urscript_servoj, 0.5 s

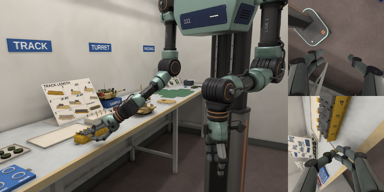R joints -4 0 65 -63 -33 -96, 486 -350 49, 62 -48 -62, -50 37 -78, 0, tips 0 -8 145, 12 8 147, -12 2 145. L joints -13 -1 101 -1 -91 -131, 333 235 102, -4 0 -100, 65 76 -2, 62, tips 0 40 146, 12 -39 147, -12 -39 147. Torso joints 945. Base. Camera 861 568 441, -59 -78 -20, -80 61 -3
servoj([-0.0685, -0.0028, 1.1373, -1.1056, -0.5730, -1.6736]) # right
rq_move(255) # right
set_thumb([0.000, -0.008, 0.145]) # right
set_index([0.012, 0.008, 0.147]) # right
set_middle([-0.012, 0.002, 0.145]) # right
servoj([-0.2269, -0.0128, 1.7710, -0.0170, -1.5837, -2.2803]) # left
rq_move(131) # left
set_thumb([0.000, 0.040, 0.146]) # left
set_index([0.012, -0.039, 0.147]) # left
set_middle([-0.012, -0.039, 0.147]) # left
set_torso([0.945])
set_base([0.000, 0.000, 0.0000])

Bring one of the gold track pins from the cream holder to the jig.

servoj([-0.0547, 0.0195, 1.1244, -1.0764, -0.5644, -1.6833]) # right
set_thumb([0.000, -0.001, 0.143]) # right
set_index([0.012, -0.001, 0.143]) # right
set_middle([-0.012, 0.001, 0.144]) # right
set_index([0.012, -0.038, 0.147]) # left
set_middle([-0.012, -0.038, 0.147]) # left
set_base([0.000, 0.000, -0.0001])
